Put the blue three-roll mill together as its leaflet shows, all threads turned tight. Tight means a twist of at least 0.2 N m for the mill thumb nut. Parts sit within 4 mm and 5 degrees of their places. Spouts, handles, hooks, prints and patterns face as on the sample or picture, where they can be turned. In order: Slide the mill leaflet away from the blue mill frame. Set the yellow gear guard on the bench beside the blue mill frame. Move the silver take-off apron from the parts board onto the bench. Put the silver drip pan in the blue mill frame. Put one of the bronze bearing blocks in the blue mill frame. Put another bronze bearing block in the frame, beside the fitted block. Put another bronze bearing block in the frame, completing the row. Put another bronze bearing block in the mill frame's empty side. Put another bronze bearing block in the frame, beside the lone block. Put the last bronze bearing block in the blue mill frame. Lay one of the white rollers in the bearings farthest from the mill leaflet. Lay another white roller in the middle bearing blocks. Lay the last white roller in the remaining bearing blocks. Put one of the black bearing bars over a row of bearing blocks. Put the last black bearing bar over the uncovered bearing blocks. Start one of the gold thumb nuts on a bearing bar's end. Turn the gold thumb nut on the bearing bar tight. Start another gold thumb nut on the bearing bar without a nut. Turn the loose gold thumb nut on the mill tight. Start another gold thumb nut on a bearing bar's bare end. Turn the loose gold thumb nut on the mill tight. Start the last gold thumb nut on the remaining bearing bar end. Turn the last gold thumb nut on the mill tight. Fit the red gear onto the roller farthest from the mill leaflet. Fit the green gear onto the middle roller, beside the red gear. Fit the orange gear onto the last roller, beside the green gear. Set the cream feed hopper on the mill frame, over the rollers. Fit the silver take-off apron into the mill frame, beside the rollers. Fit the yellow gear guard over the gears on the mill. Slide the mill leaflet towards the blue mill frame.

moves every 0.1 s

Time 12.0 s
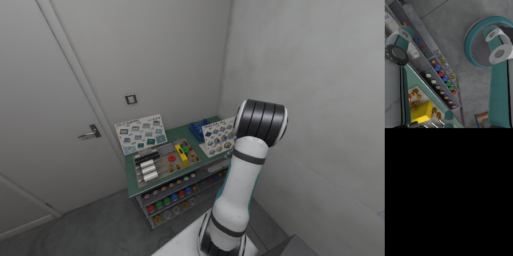C537 R577666388500600500417500444158t500410647i585472647m553573647r447573647l415472647e541544314

R500499499
R499497497
R497493494
R495487487
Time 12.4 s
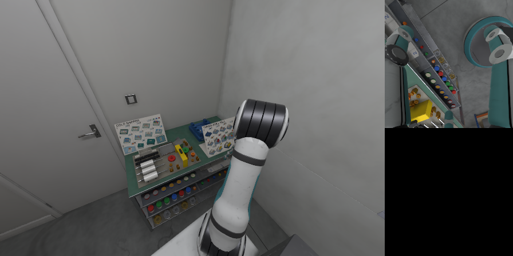C537 R577664386500600500417500444158t500410647i585472647m553573647r447573647l415472647e541543312

R493480480
R491474476
R490474475
R493479480
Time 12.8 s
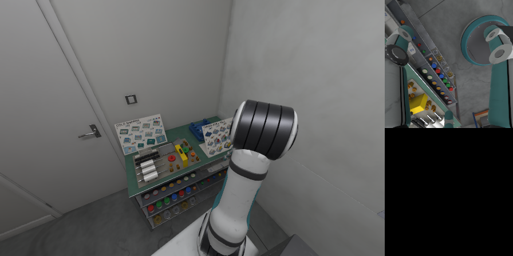C537 R573654377500600500417500444158t500410647i585472647m553573647r447573647l415472647e535538300

R496486487
R498493494
R499497498
hold
hold
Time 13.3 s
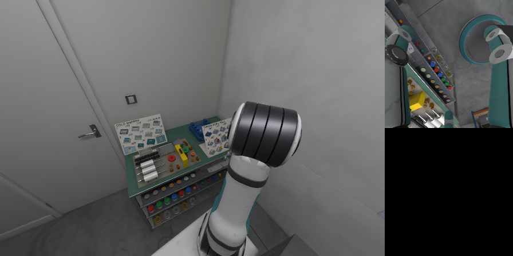C537 R572651374500600500417500444158t500410647i585472647m553573647r447573647l415472647e533537296

hold
R500495500e500495500
R500487500e500488500
R500480499e500482499
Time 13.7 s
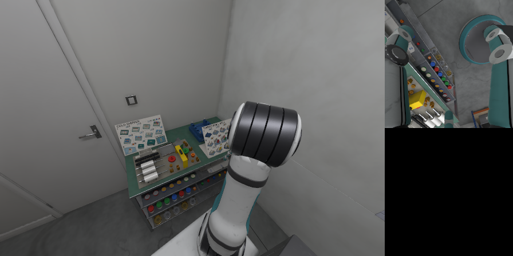C537 R572650374500600500417500444158t500410647i585472647m553573647r447573647l415472647e533538296

R500476499e499479498
R500476500e499479499
R500478500e500480499
R500480499e500480500
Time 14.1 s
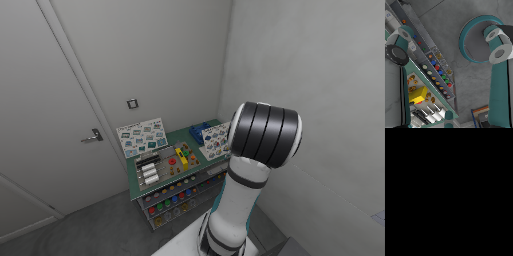C537 R572649374500600500417500444158t500410647i585472647m553573647r447573647l415472647e532538295

R500479499e500480500
R500480499e500480500
R499481500e500480500
R499483500e501480502
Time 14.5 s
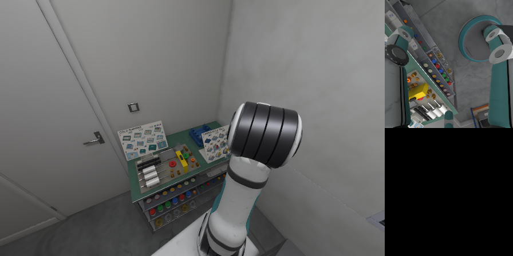C537 R572649374500600500417500444158t500410647i585472647m553573647r447573647l415472647e532538295

R500489500e502484503
hold
R500500499
hold
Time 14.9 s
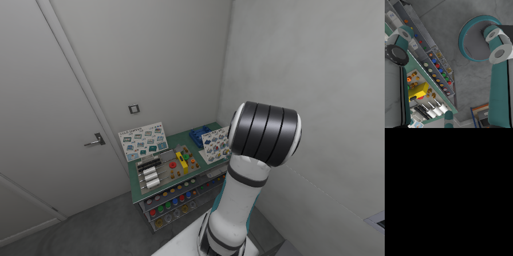C537 R572651374500600500417500444158t500410647i585472647m553573647r447573647l415472647e533537296

hold
hold
B501499500
B504494499
B508486498
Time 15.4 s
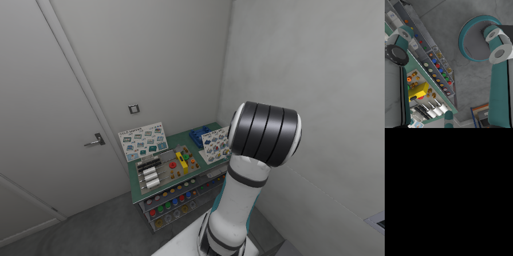C537 R572650374500600500417500444158t500410647i585472647m553573647r447573647l415472647e533537297

B512478496
B516472495
B521465494
B524459493
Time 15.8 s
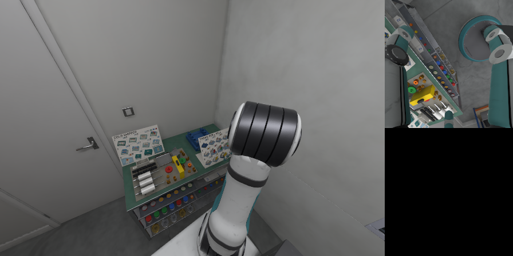C537 R572651374500600500417500444158t500410647i585472647m553573647r447573647l415472647e533537297

B527454492
B529450492
B531447491
R501500501 B532444491
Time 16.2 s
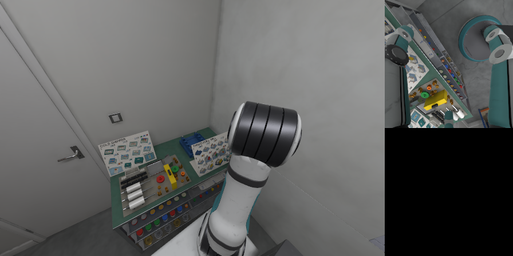C537 R572651374500600500417500444158t500410647i585472647m553573647r447573647l415472647e533537296

B534442490
B534441490
B534442490
B533443491
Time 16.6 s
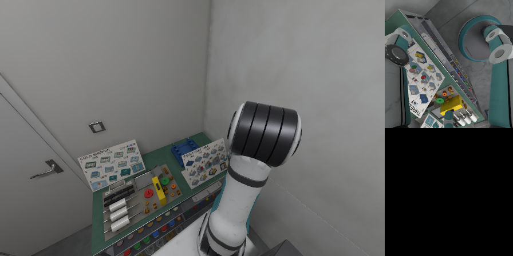C537 R572651374500600500417500444158t500410647i585472647m553573647r447573647l415472647e533537296

B532445491
B530447491
B528451491
B526456492
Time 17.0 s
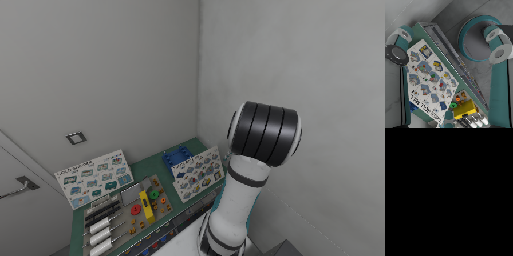C537 R572651374500600500417500444158t500410647i585472647m553573647r447573647l415472647e533537295

B523462494
B519469495
B514475496
B510482497
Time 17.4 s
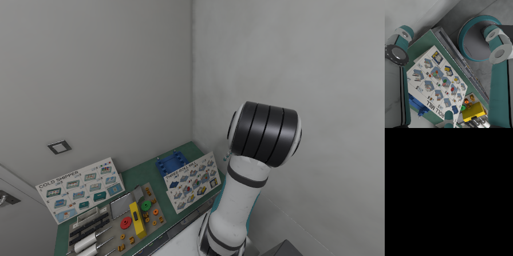C537 R572651374500600500417500444158t500410647i585472647m553573647r447573647l415472647e533537295

B507489498
hold
hold
hold
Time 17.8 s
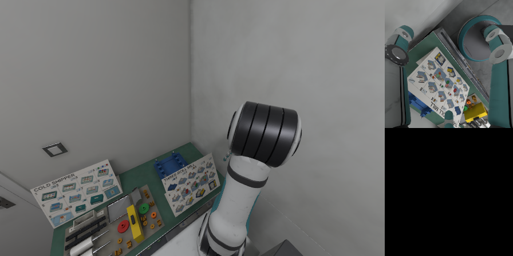C537 R572651374500600500417500444158t500410647i585472647m553573647r447573647l415472647e533537295

hold
hold
hold
hold
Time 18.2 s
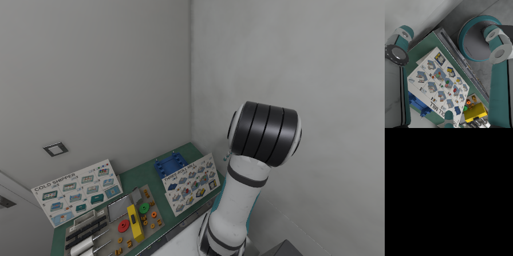C537 R572651374500600500417500444158t500410647i585472647m553573647r447573647l415472647e533537296

hold
R497501500t500502500i498501500m499498500r501498500l502501500
R493502502499499499500t500505500i495502500m497496500r503496500l505502500
R487505504498498498500t500509500i492503500m495493500r505493500l508503500
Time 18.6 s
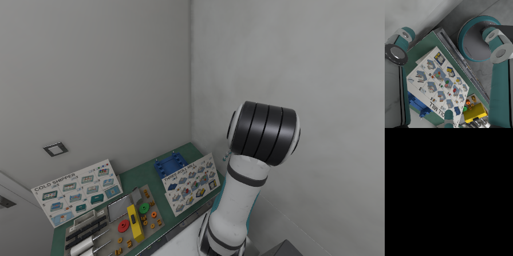C537 R570652375501600499418500443156t500414647i582474647m551570647r449570647l418474647e533537296

R481508506497498498500t500510500i491503500m494492500r506492500l509503500
R477509507496498498500t500510500i490503500m494491500r506491500l510503500
R475510508496497498500t500507500i490503500m494491500r506491500l510503500
R474510509496497498500t500506500i490503500m494491500r506491500l510503500
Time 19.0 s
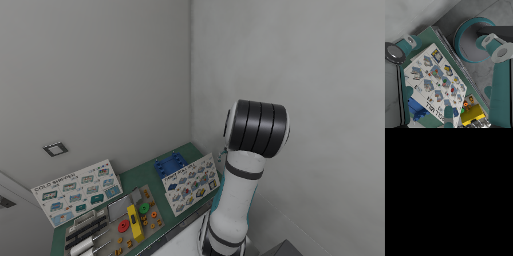C537 R560656378505600493420499440131t500426647i570477647m543559647r457559647l430477647e532538301

R475510509496497498500t500505500i490503500m493491500r507491500l510503500
R475511508497497498500t500506500i490503500m493491500r507491500l510503500
R474511508497498498500t500507500i490503500m493491500r507491500l510503500
R475510508496498498500t500508500i489503500m493491500r507491500l511503500
